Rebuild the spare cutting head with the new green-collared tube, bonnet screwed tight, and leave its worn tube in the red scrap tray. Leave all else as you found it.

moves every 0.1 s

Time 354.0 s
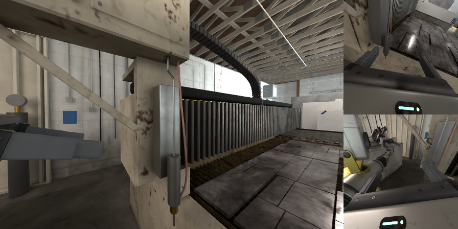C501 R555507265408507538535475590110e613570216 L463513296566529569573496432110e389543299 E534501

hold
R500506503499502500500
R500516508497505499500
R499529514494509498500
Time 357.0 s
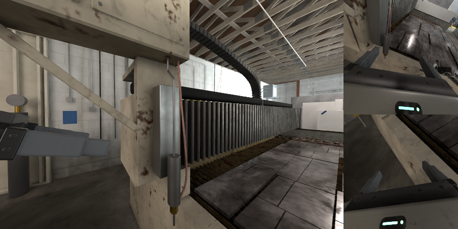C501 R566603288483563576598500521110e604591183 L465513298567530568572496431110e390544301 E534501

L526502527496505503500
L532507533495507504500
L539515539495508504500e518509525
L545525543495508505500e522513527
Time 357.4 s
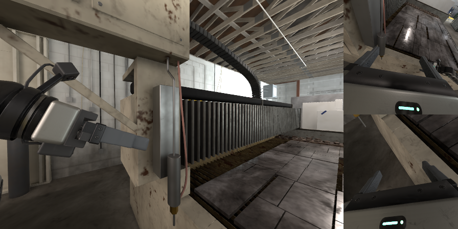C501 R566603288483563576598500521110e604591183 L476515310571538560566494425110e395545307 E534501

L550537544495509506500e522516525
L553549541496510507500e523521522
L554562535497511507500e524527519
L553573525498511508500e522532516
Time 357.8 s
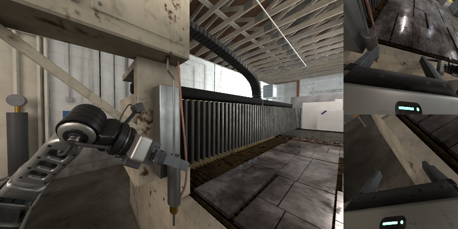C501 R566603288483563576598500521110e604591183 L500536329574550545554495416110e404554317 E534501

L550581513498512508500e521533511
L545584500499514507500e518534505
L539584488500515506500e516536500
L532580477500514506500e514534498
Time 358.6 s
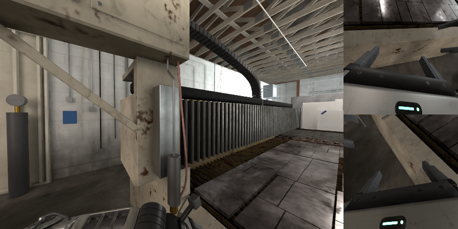C501 R566603288483563576598500521110e604591183 L528595319576562517522500402110e417581317 E534501

L505522482500506501500e503508497
L502510491
hold
L500500500
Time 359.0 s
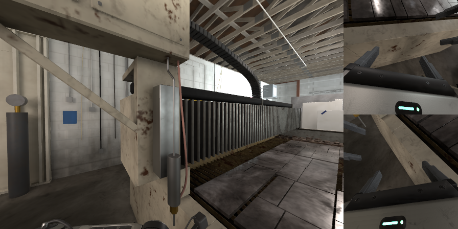C501 R566603288483563576598500521110e604591183 L530603313577563511515500401110e418583316 E534501

hold
hold
Le501506497
Le503517490
L500500499e506527484
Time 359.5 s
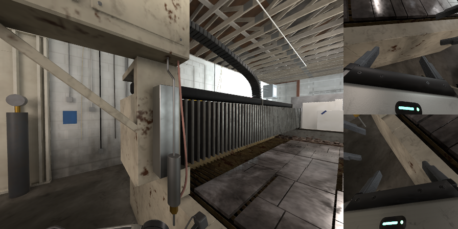C501 R566603288483563576598500521110e604591183 L530603313577563511515500401110e418587314 E534501

Le509531480
Le511532478
Le514532476
Le517532474
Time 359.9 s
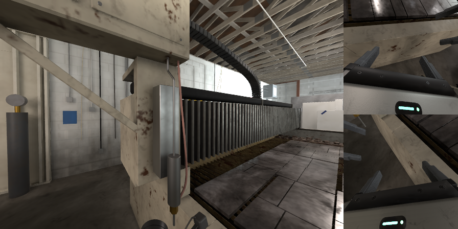C501 R566603288483563576598500521110e604591183 L530603313577563511514500401110e423600305 E534501

Le520531473
Le523529471
Le526527469
Le529524468
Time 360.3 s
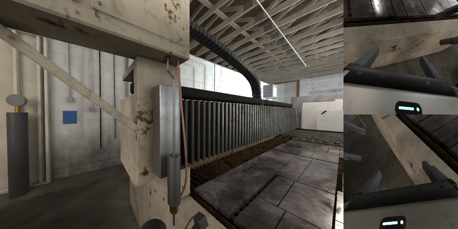C501 R566603288483563576598500521110e604591183 L530603313577563511514500401110e432612293 E534501

Le531522468
L501500501e534518468
Le536515468
Le537511468
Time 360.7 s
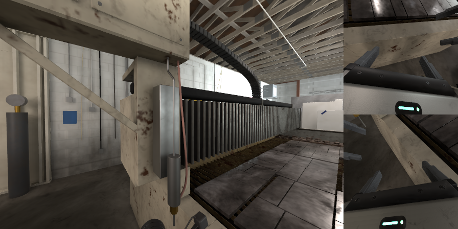C501 R566603288483563576598500521110e604591183 L530603313577563511514500401110e446620279 E534501

Le538508469
Le536504472
Le523501483
hold
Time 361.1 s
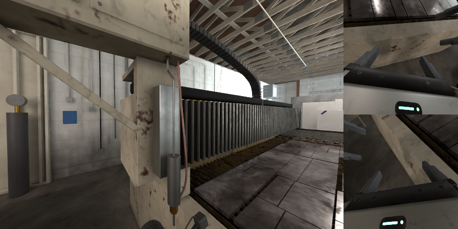C501 R566603288483563576598500521110e604591183 L530603313577563511514500401110e459622268 E534501

L499500500
hold
hold
Re496505502
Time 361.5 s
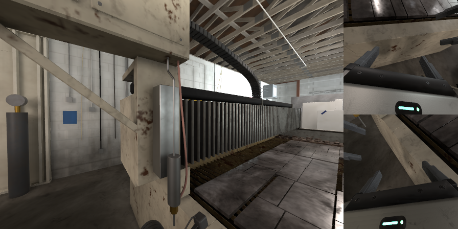C501 R566603288483563576598500521110e604591183 L530603313577563511515500401110e459622268 E534501

Re487517502
Re479526503
Re474530505
Re471530507
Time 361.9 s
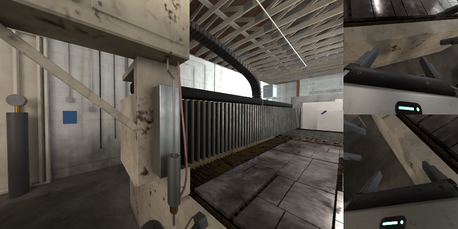C501 R566603288483563576598500522110e596600184 L530603313577563511515500401110e459622268 E534501

Re468530509
Re466528511
Re464526513
Re462523515
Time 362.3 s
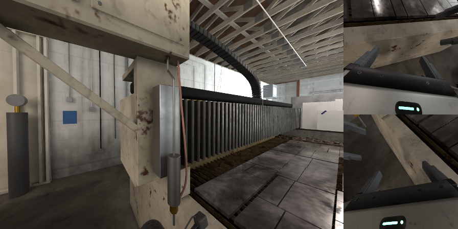C501 R566603288483562576598500522110e582612189 L530603313577563511515500401110e460622268 E534501

Re461521517
Re460518519
R500501500e459515520
Re470509516
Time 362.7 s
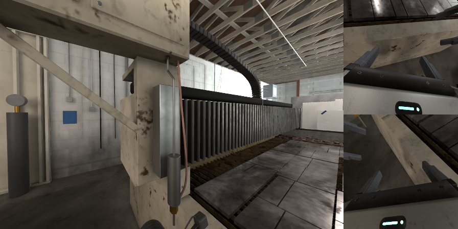C501 R566603288483562576598500522110e565620196 L530603313577563511515500401110e459622268 E534501

hold
hold
E499500
E486509
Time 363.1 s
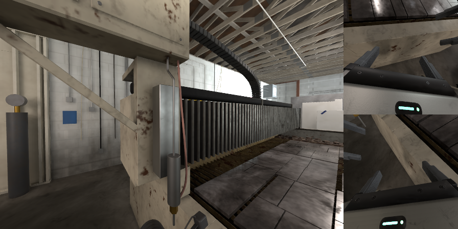C501 R566603288483563576598500522110e562621198 L530603313577563512515500401110e459622268 E534501

E458525
E425546
E399561
E391566
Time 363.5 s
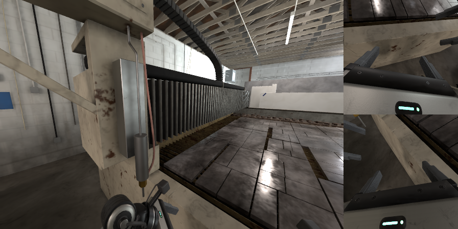C512 R544598306460562567586500551110e567616219 L502598318570563535544500410110e449618254 E517512

E404559
E434540
hold
hold
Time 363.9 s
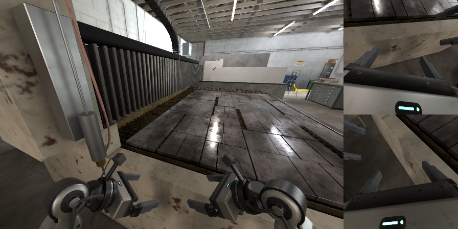C522 R520594316443562554569500573110e567612239 L476594316557563553568500426110e443613239 E500522

hold
hold
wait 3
B500500502
B500500506
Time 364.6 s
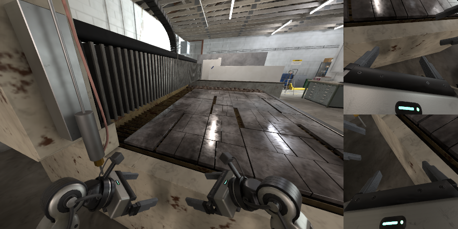C522 R519594316443562553568500573110e567612239 L475594316557563553568500427110e442613239 E500522

B500500512
B500500518
B500500524
R499500500 B500500529
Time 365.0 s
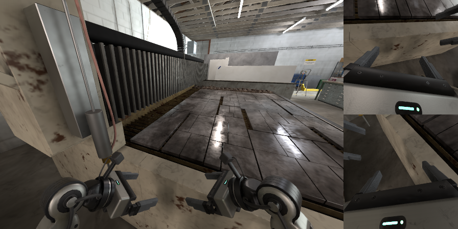C522 R519594316443562553568500573110e567612239 L475594316557563553568500427110e443613239 E500522

B500500534
B500500539
B500500545
L499500500 B500500549
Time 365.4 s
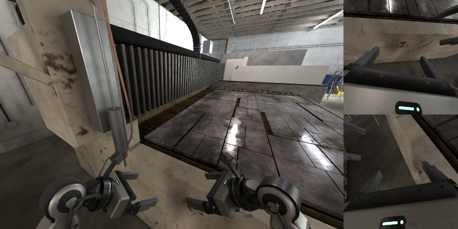C522 R519594316443562553568500573110e567612238 L475594316557563553568500427110e443613240 E500522

B500500554
B500500558
B500500562
B500500566
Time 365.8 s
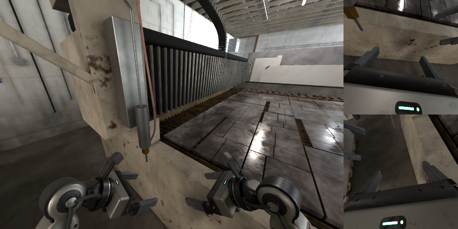C522 R519594316443562553568500573110e567612238 L474594316557563553568500427110e443613240 E500522

B500500570
R499500500 B500500573
B500500576
B500500579
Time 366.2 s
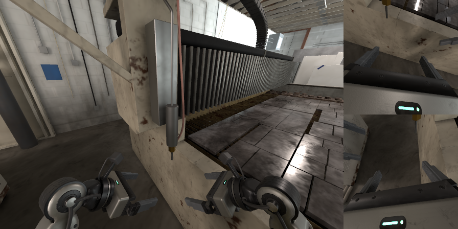C522 R518594316443562553568500573110e567612237 L474594316557563553568500427110e443613240 E500522

B500500581
B500500583
B500500585
B500500586
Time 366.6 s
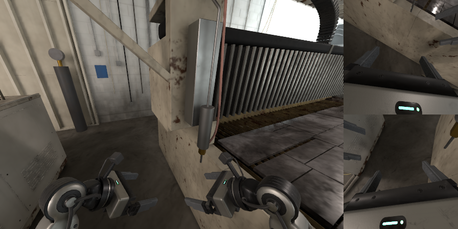C522 R518594316443562553568500573110e567612237 L474594316557563553568500427110e443613240 E500522

B500500587
B500500588
B500500588
B500500587
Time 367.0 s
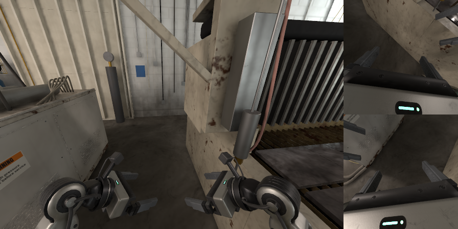C522 R518594316443563553568500573110e567612237 L474594316557563553568500427110e443613240 E500522

B500500587
B500500586
B500500585
B500500584
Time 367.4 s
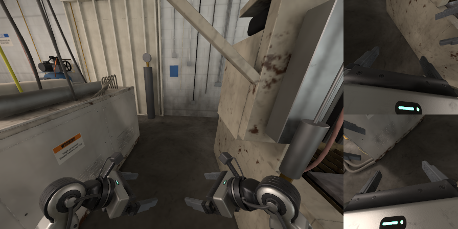C522 R518594316443563553568500573110e566612239 L474594316557563553568500427110e442613239 E500522

B500500582
B500500579
B500500577
B500500574
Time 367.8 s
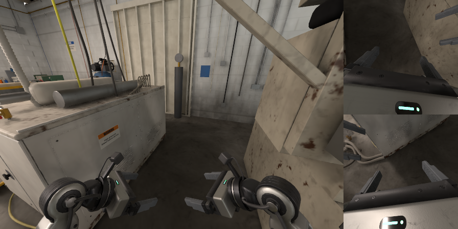C522 R518594316443563553568500573110e566612239 L474594316557563553568500427110e442613239 E500522

B500500571
B500500567
B500500563
B500500559
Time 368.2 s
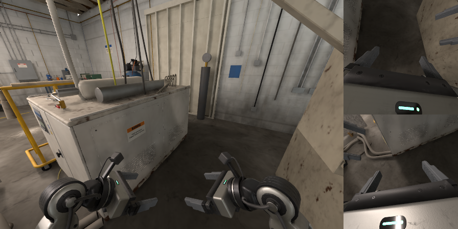C522 R518594316443563553568500573110e567612238 L474594316557563553568500427110e443613240 E500522

B500500555
R501500500 B500500550
B500500545
B500500540
